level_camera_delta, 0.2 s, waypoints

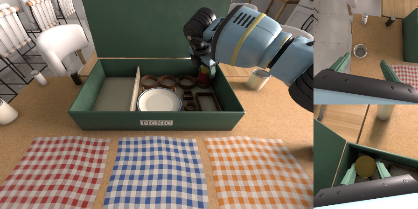R 209 316 470, 41 88 23, 47 1 -88, 52. L -533 208 244, 10 88 46, 98 -2 -18, 88. Base. Head 0 48. Camera 391, 0 74 67, 100 0 0

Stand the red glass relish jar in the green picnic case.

R500503500500500500490 L500500500500500500500 B500500500
